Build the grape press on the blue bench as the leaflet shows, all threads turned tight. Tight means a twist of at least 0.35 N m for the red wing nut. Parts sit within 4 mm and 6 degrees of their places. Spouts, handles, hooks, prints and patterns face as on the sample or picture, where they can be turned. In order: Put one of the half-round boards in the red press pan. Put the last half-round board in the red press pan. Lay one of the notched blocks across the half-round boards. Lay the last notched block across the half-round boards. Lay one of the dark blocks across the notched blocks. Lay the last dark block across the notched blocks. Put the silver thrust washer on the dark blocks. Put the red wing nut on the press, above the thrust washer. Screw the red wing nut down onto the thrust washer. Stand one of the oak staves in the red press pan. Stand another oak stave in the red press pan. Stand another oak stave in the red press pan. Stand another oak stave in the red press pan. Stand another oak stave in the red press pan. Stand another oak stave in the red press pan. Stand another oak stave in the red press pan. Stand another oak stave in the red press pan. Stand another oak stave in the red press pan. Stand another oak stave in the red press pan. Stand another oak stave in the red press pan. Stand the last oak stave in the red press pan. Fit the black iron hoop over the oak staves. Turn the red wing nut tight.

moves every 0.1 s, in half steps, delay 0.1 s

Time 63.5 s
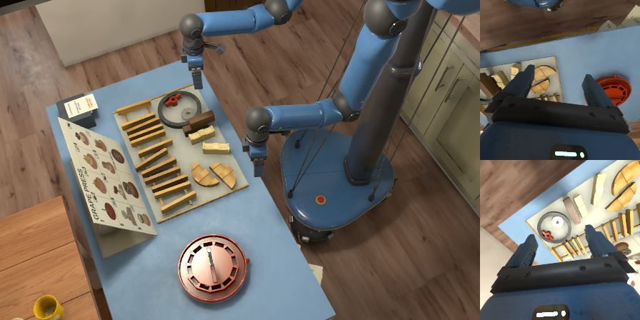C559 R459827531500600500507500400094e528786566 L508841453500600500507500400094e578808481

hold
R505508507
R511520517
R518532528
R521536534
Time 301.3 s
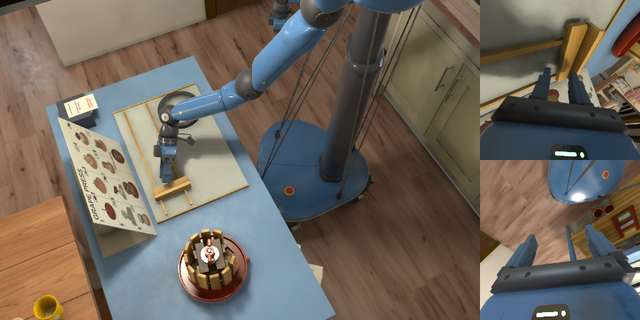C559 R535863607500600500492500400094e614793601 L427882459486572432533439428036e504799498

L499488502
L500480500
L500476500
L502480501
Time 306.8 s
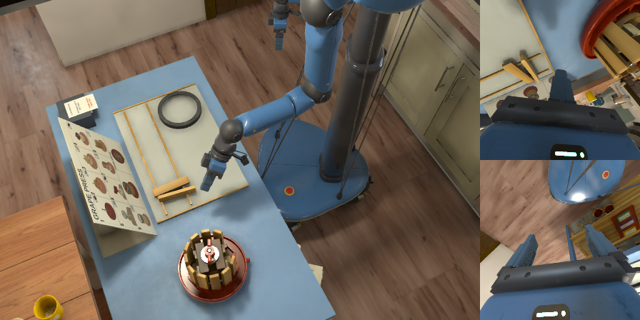C559 R535863607500600500492500400094e614793601 L464859437459580456506455411000e558811502

L482514516515494510500
L468524528526488516521
L455536541537484521500
L450546547543482523500
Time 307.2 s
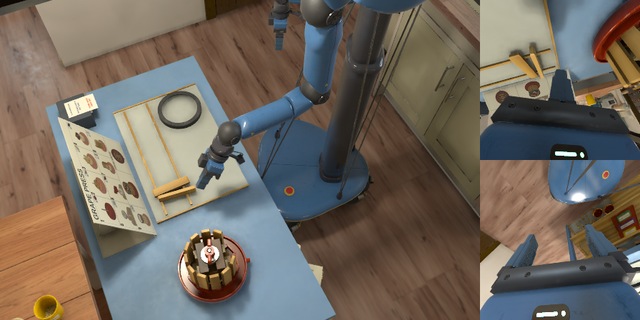C559 R535863607500600500492500400094e614793601 L459863442454582465516469406000e556812501

L457542539539484519500
L471534528528488513500
L484526516519492508500
L494520508510496503500
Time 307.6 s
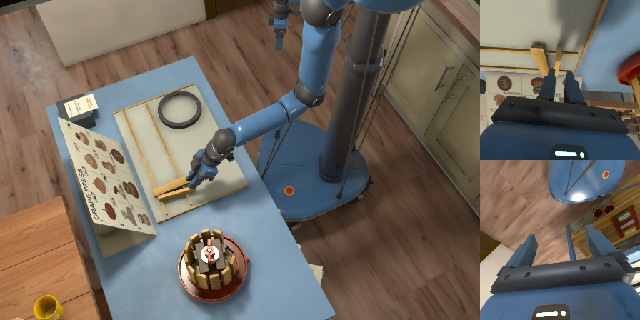C559 R535863607500600500492500400094e614793601 L451872450446582481529497404021e552812499

L499512502
L500506500502500501500
hold
hold
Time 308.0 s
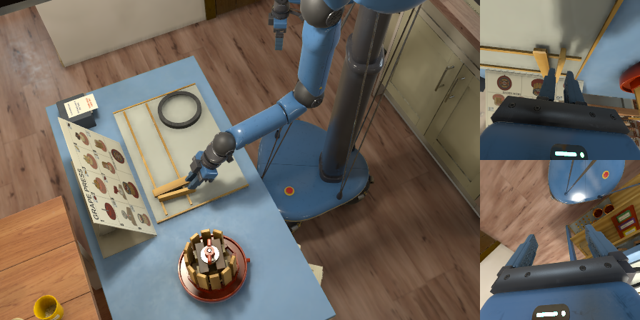C559 R535863607500600500492500400094e614793601 L450874450445582483530500405021e551812498

L502500501
hold
L500500500
hold
L500504500
L500512500
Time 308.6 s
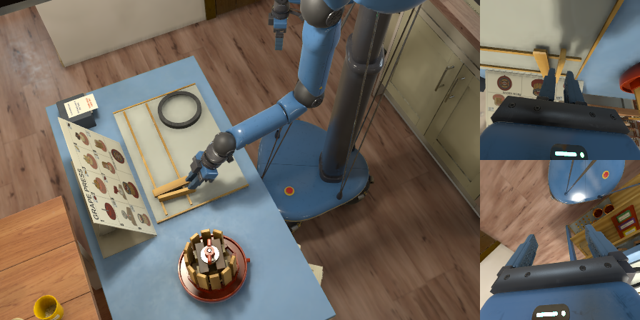C559 R535863607500600500492500400094e614793601 L450874450445582483530500405021e551812498

L500522500
L500534500
L500538500
L500534500
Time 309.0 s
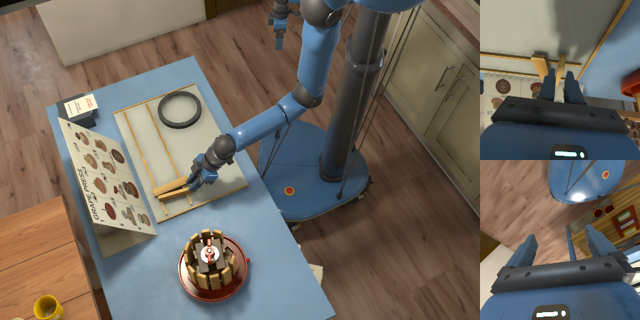C559 R535863607500600500492500400094e614793601 L450879450445582483530500405021e550812498

L500524500498502499479
L500516500
L500508500500500500500
hold
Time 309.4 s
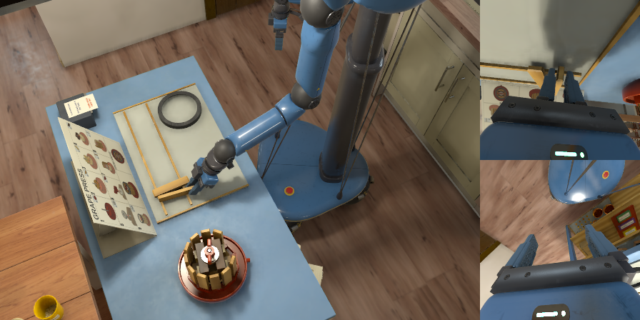C559 R535863607500600500492500400094e614793601 L450885450446582483529499404021e548812497

hold
hold
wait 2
L500494500
L501484498
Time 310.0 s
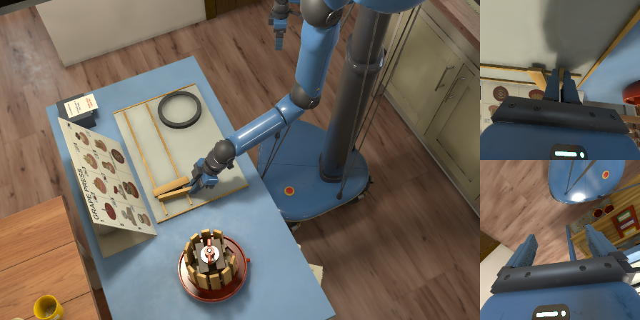C559 R535863607500600500492500400094e614793601 L450885450446582483530500404010e548812497

L509464492493504496500
L520444483484510491500
L541426464467522480500
L559418445452532470500
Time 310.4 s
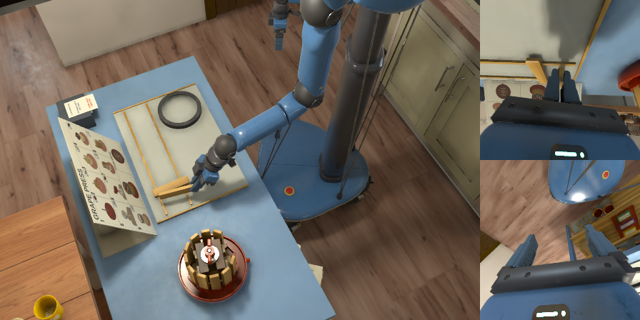C559 R535863607500600500492500400094e614793601 L453876447449583479524490403010e551812498

L568420434447536463500
L573426428448536459500
L574432424452536454500
L577434421453536450500
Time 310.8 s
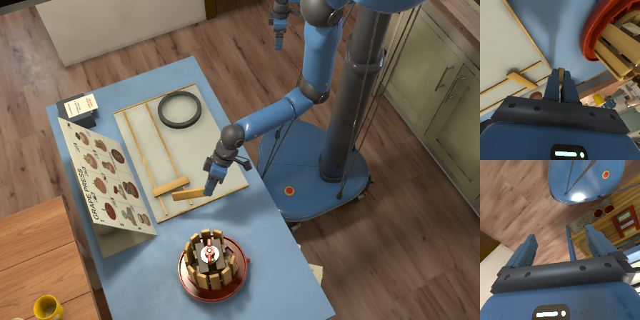C559 R535863607500600500492500400094e614793601 L469859433463583459489452413010e556812502

L575436420456536447500
L574440418459536442500
L574444416462536439500
L570448413466534435500
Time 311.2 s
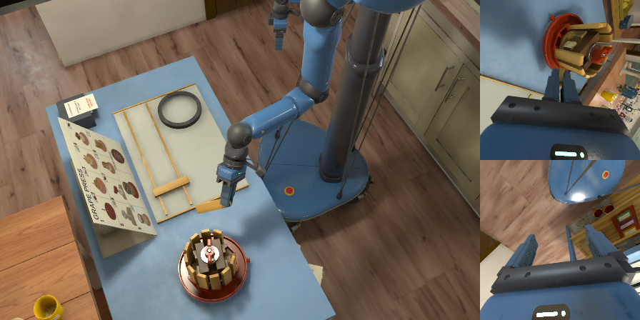C559 R535863607500600500492500400094e614793601 L485845415482578441446442439010e555812502

L563456412468534429500
L553466412471532426500
L534486413476530425500
L511506418481526429500
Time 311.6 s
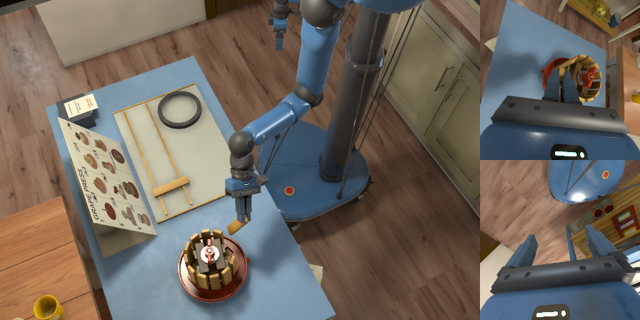C559 R535863607500600500492500400094e614793601 L498837397505567426410470468010e550812498

L490524437486518449500
L477532459493510471500
L474528478497504487500
L481520489
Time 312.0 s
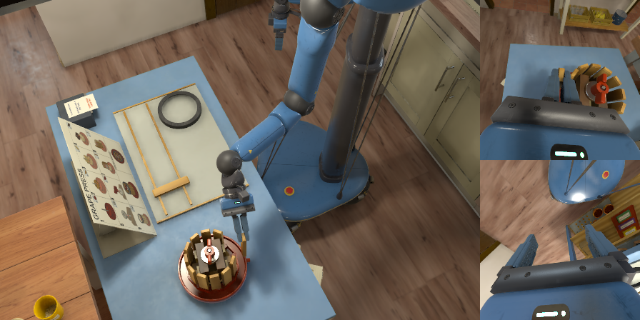C559 R535863607500600500492500400094e614793601 L496842384517557420402500480010e542811490

L490512494
L494508498
hold
L498502499
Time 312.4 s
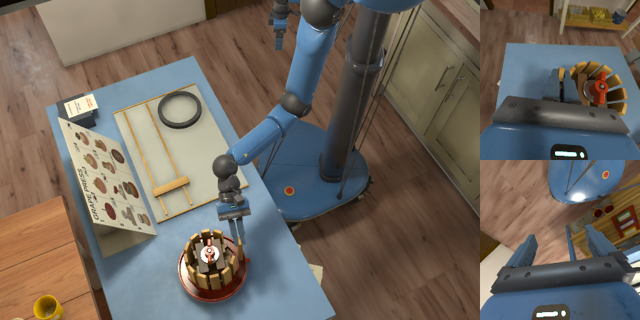C559 R535863607500600500492500400094e614793601 L493845383517557419402500480010e540811487

hold
hold
L497502500
L491508498
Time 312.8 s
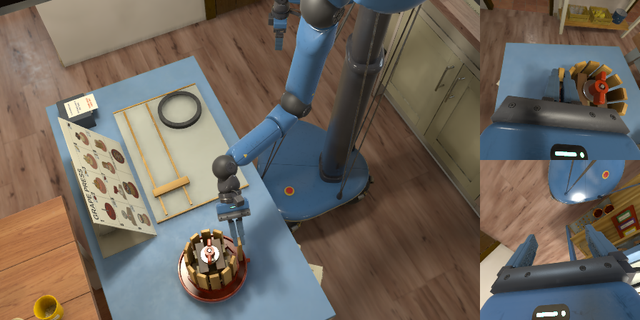C559 R535863607500600500492500400094e614793601 L493845383517557419402500480010e540811487

L483512496
L477516496
L480522496
L488528498
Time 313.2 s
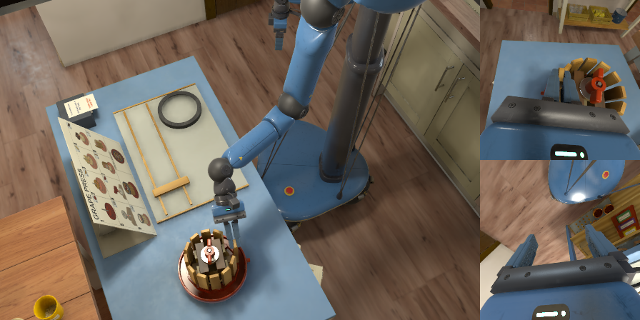C559 R535863607500600500492500400094e614793601 L489848382517557419402500480010e537810485

L497530500
L500526500
L502520501
L500514500
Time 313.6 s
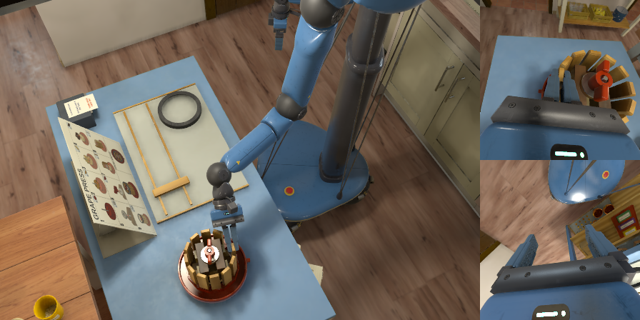C559 R535863607500600500492500400094e614793601 L488854382517557419402500480010e536810484

L500508500
hold
hold
L500500500501500498510
L500500500501500498507
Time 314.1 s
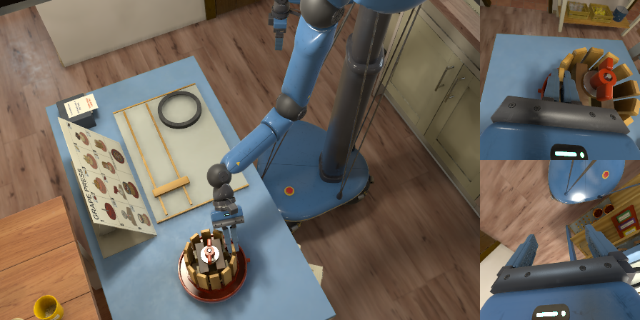C559 R535863607500600500492500400094e614793601 L488856382516557419402500480010e536810484

hold
hold
hold
hold
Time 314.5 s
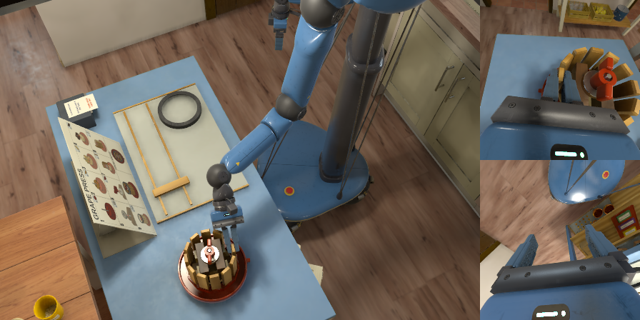C559 R535863607500600500492500400094e614793601 L488856382517557420402501480020e535810484

hold
hold
hold
hold
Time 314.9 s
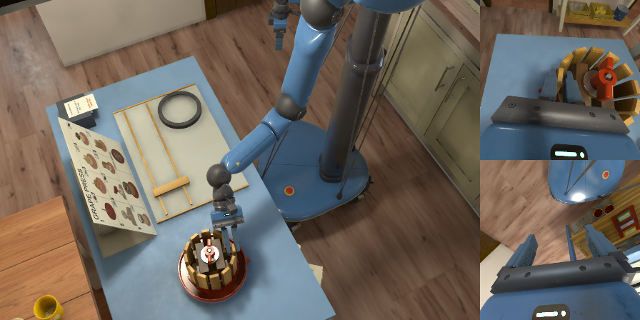C559 R535863607500600500492500400094e614793601 L488856382517557420402501480017e535810484

hold
hold
hold
hold
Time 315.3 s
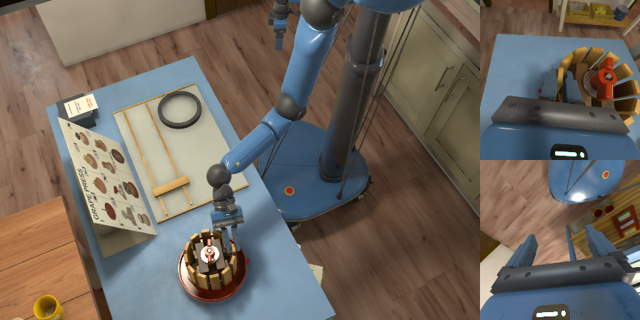C559 R535863607500600500492500400094e614793601 L488856382517557420402501480017e535810484

hold
hold
hold
hold
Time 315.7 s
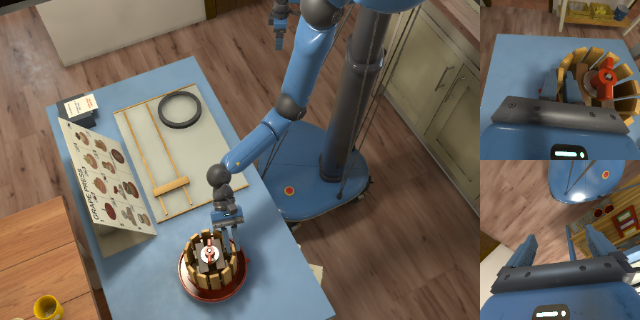C559 R535863607500600500492500400094e614793601 L488856382517557420402501480017e535810484

hold
hold
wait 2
L500492500
L500480500
